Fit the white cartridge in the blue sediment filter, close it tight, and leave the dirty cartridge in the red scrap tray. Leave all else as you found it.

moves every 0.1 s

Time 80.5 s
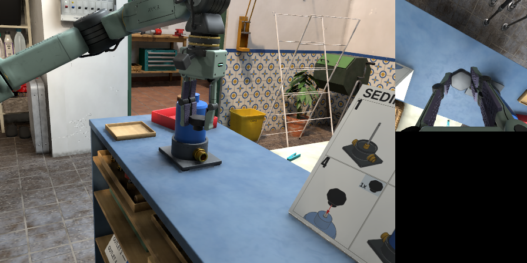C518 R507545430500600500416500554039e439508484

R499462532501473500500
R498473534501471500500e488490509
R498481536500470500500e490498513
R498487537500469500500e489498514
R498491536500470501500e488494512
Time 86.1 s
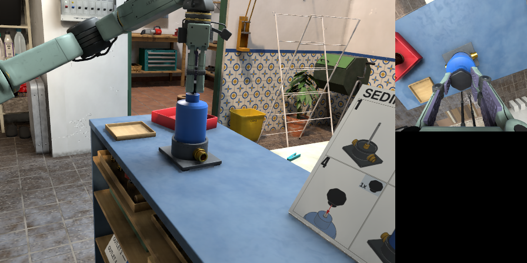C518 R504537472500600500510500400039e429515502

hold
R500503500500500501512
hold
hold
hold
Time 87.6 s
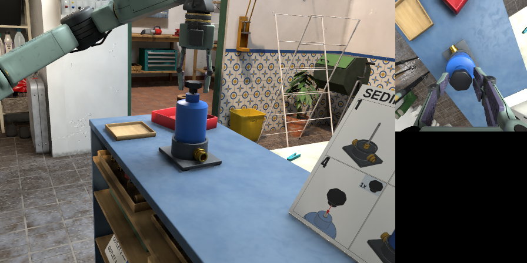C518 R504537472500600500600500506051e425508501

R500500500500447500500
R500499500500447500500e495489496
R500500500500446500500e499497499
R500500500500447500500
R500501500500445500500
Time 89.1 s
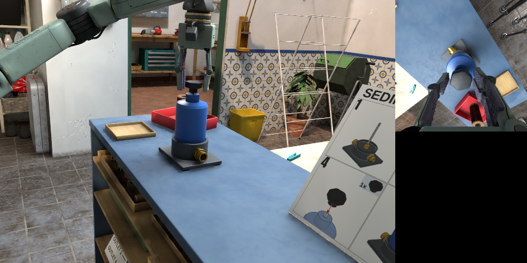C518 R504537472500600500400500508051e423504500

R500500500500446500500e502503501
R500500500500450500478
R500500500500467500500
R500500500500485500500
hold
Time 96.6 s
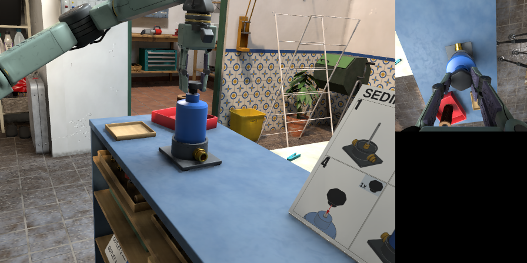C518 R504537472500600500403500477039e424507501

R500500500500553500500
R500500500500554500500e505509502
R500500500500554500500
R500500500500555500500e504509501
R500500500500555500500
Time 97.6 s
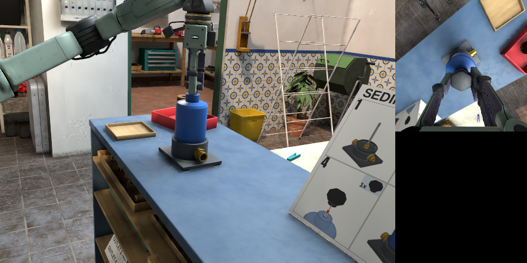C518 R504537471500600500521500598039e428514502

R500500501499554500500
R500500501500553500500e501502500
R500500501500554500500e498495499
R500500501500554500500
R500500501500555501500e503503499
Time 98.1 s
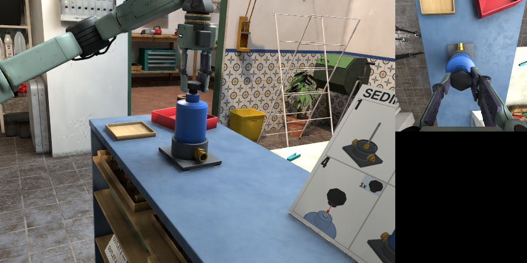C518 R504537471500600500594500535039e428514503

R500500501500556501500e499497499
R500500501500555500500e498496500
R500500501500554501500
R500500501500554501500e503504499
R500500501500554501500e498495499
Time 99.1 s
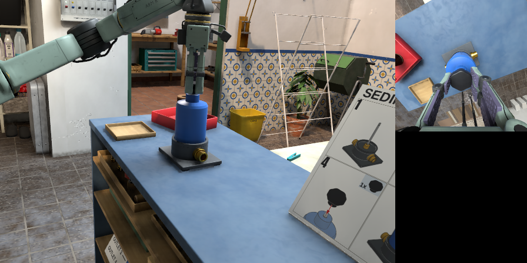C518 R504538472500600500505500400039e429516503

R500500500500506500500
hold
hold
R500500500500500500513
hold
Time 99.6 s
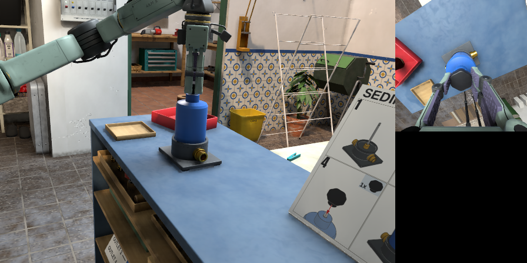C518 R504538472500600500502500400043e429516503

hold
hold
hold
hold
R500500500500488500500
R500500500500467500500e499494499
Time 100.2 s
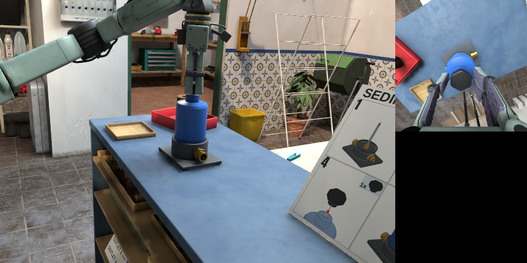C518 R504538472500600500509500400052e429516503

R500500500500451500500
R500500501500446500500e496492500
R500500500500445500500
R500500500500445500500e495490499
R500500500500445500500
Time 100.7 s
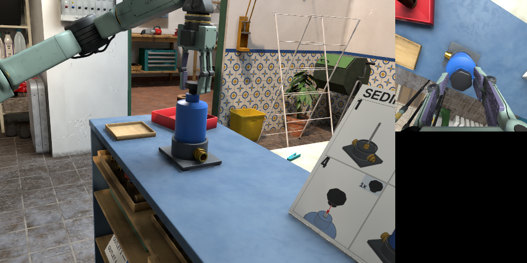C518 R504538472500600500587500450052e426512502

R500499500500446500500e495490498
R500500500500446500500
R500500500500446500500e495489498
R500500500500446500500
R500499500500446500500e495488497
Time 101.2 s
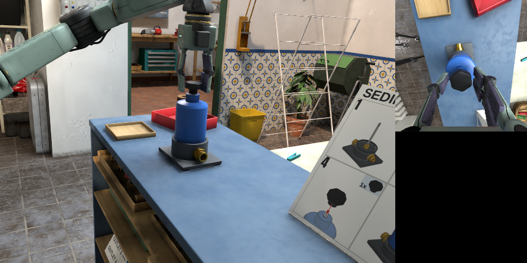C518 R504538472500600500593500537052e424507501

R500500500500446500500
R500500500500445500500
R500500500500446500500e500499499
R500500500500447500500
R500500500500446500500e502503501
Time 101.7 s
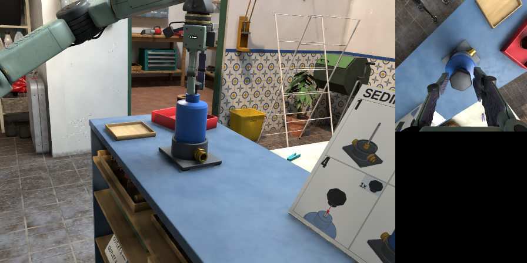C518 R504538472500600500509500600052e423504500

R500500500500446500500
R500500500500446500500e501502500
R500500500500446500500
R500500500500446500500e500500500
R500500500500446500500e501502501
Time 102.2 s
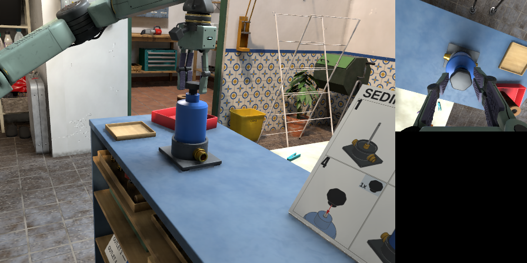C518 R504538472500600500421500561052e423504500

R500500500500446500500
R500500500500446500500e500500500
R500500500500445500500
R500500500500446500500
R500500500500457500477
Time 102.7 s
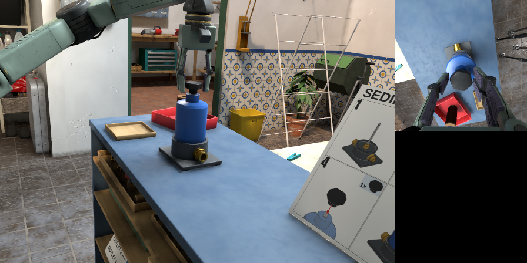C518 R504538472500600500406499466052e422504500

R500499500500476500500
R500500500
hold
R500501500500513500500
R500501500500534500500
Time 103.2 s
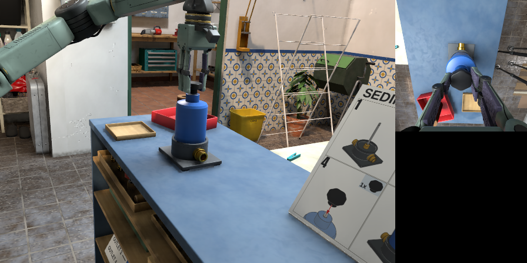C518 R504537472499600500412499453039e422503500

R500501500500549500500e504509503
R500501500500554500500
R500501500500555500500
R500501500500556500500e504510503
R500501500500555500500
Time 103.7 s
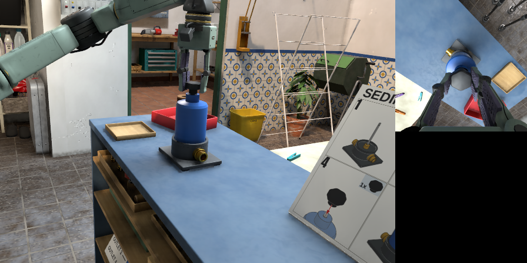C518 R504537472499600500407499536039e425509501

R500501500499554500500
R500501500499554500500e504509502
R500501500499555500500
R500501500499556500500
R500501500499554500500e503508502
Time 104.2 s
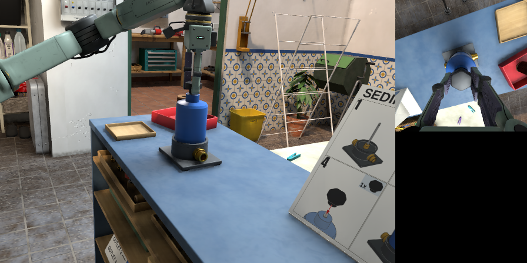C518 R504538472499600500491499600039e428514502

R500501501499554500500
R500501501499555500500e497497501
R500501501499554500500
R500501501499554500500e501503501
R500501501499555501500e499501501
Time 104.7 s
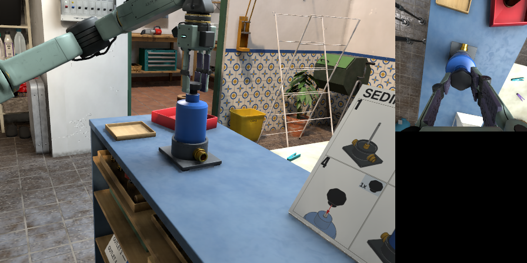C518 R504538471500600501580500560039e428515502

R500501501499554501500e498496500
R500501501499554501500
R500501501500554501500e503505500
R500501501500555501500e500498499
R500501501500555501500e498496499
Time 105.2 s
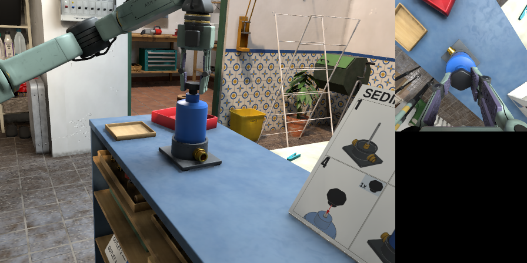C518 R504538471500600500594500466039e428515503

R500501501500555501500
R501501501500554501500e503504499
R501501501500555501500e499496498
R501501501500554500500e499496499
R501501501500543500500
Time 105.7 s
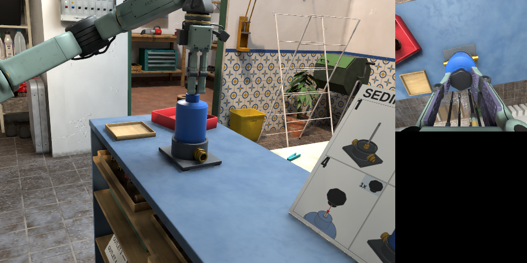C518 R503538472500600499521499402039e427514503

R501501500501521500500
hold
hold
R501501500500500500513
hold
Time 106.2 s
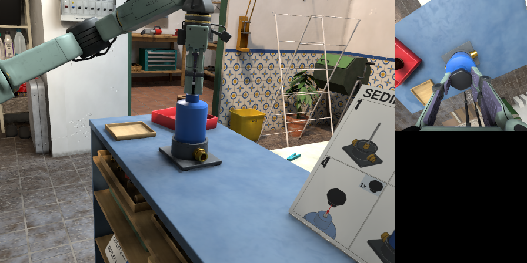C518 R504538472500600499502499400040e428515503

hold
hold
R499499500501496500500
R500500500501477500500e496494500
R500500500500457500500
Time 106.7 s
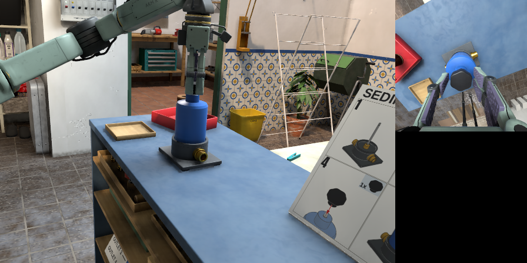C518 R504538472500600500515500401052e428514502

R500500500500447500500e495492500
R500500500500445500500
R500500500500446500500e495490498
R500500500500446500500
R500499501500446500500e495490498
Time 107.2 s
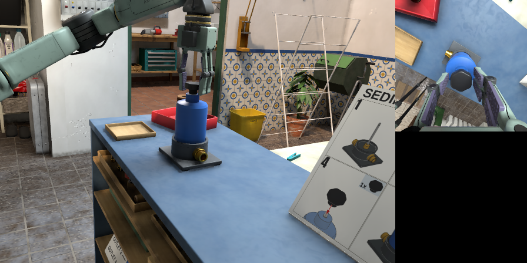C518 R504538472500600500591500459052e425510502

R500500500500446500500
R500500500500445500500e494489498
R500500500500446500500
R500499500500445500500
R500500500500446500500e499499500
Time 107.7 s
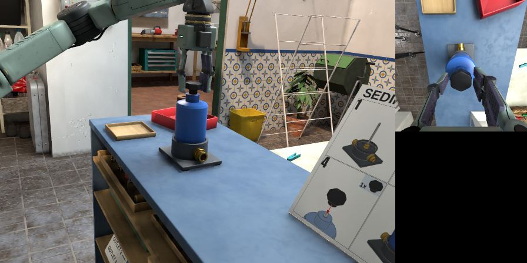C518 R504538472500600500583500555052e423505501

R500500500500447500500
R500500500500447500500e501501500
R500500500500447500500
R500501500500447500500
R500500500500446500500e501501500
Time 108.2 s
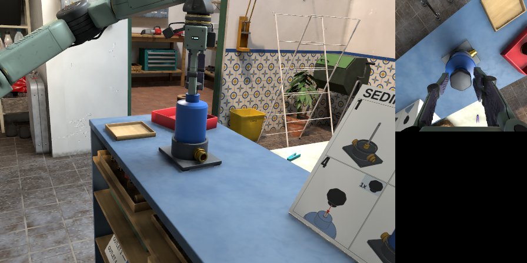C518 R504538472500600500500500600052e423504500

R500500500500445500500
R500500500500446500500e502503501
R499500500500446500500
R500500500500446500500
R500500500500445500500e501500500
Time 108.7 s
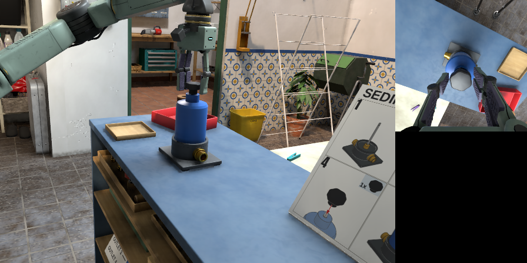C518 R504538472500600500415500553052e423504501

R500500500500446500500
R500500500500446500500e502503501
R500500500500446500500
R500500500500450500477
R500500500500466500500
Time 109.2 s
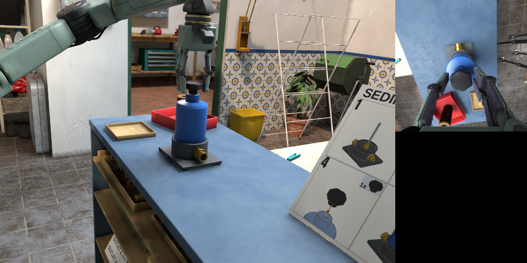C518 R504538472500600500409500459052e423504501

R500500500500485500500
hold
R500500500500504500500
R500500500500524500500
R500500500500544500500e504508502
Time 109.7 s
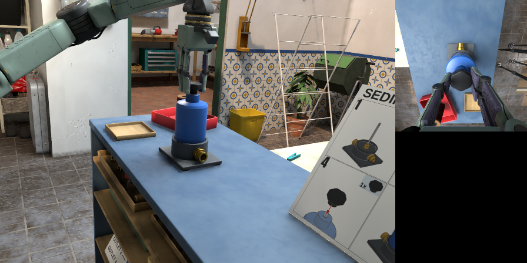C518 R504538472500600500408500460039e423505501

R500500500500553500500
R500500500500555500500e505510502
R500500500500555500500
R500500500499556500500e504509502
R500500500499556500500
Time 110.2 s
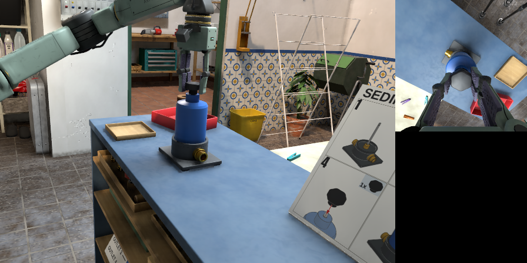C518 R504538472500600500418500557039e425510502

R500500500500555500500
R500500500500555500500e505508501
R500500500500556500500
R500500501499556500500e503507501
R500500501499556500500e500500500
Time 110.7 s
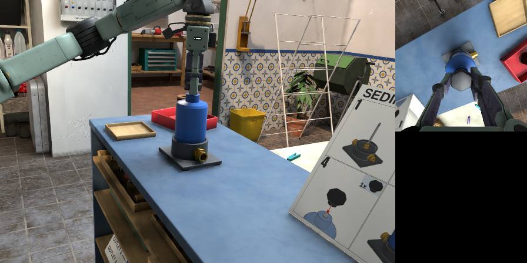C518 R504538471500600500495500600039e428515503

R500500501499555500500e498496500
R500500501499555500500
R500500501499556500500e503505501
R500500501499556500500e499497500
R500500501499556501500e498496499
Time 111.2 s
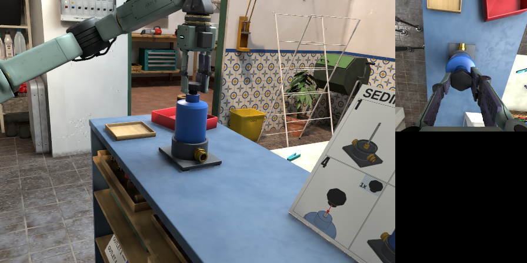C518 R504538471500600500588500547039e427514503

R500500501500556501500
R500500501500556501500e502504500
R500500501500554501500e499495499
R500500501500547501500
R500500501500541501500e501501499
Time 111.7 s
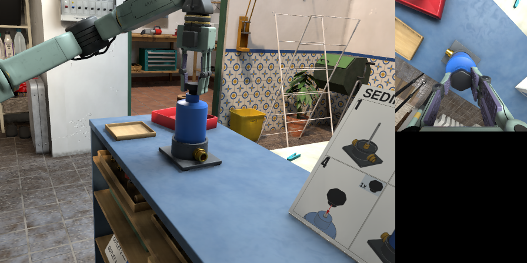C518 R504538471500600500588500453039e428515503

R500500501500537501500
R500500501500536500500e502501499
R501500500500536500500e498493498
R500500500500535500500
R500500500500523500500
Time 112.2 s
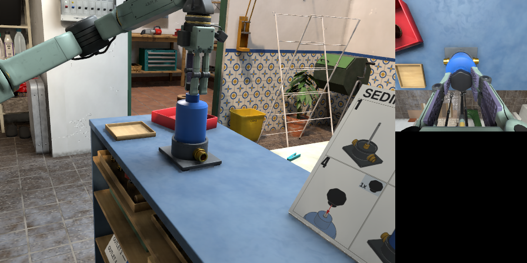C518 R504538472500600500543500410040e427514503

R499500500500510500500e500498500
hold
hold
R499500500500503501514
hold
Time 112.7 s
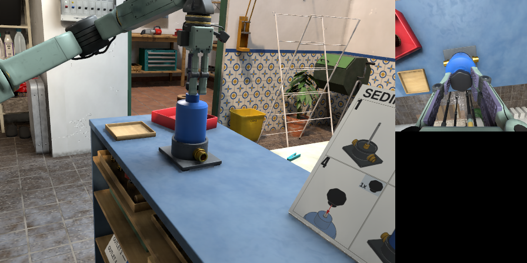C518 R504538472500600500536500407039e427514503

hold
hold
hold
hold
R500498500500500500540
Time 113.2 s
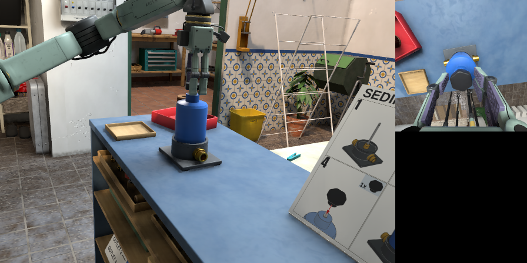C518 R504538472499600500534500406053e428514503

R500489500500500500540
R499479499500500500540
R493474498500500499540e495484494
R483475497501500500540e486480499
R469478495501500500540e477481509
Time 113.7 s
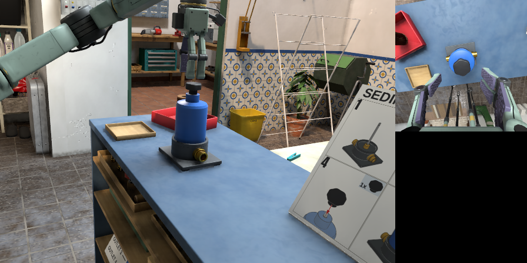C518 R499527471500600500534500406087e425508500

R457481493500500500537e470484516
R451483492e466486518
R452485492e468488515
R462488493e476491510
R473492495e484493506
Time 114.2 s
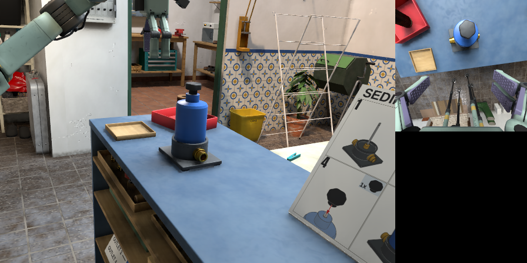C518 R476519466501600501534500406119e409501508

R487496498
hold
hold
R500500499
hold
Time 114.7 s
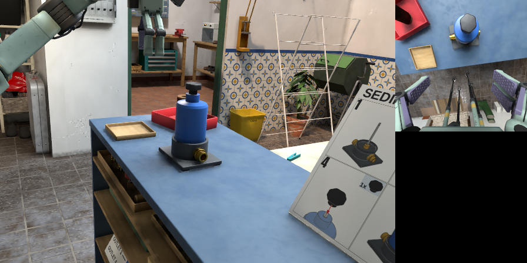C518 R474519465500600500534500406119e407500508

R500500500
hold
hold
hold
hold
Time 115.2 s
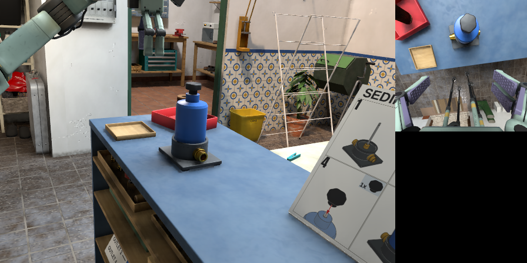C518 R474519465500600500534500406119e407500508

hold
hold
hold
hold
hold
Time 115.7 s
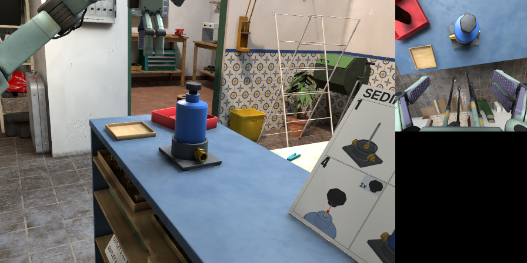C518 R474519465500600500534500406119e407500508

done
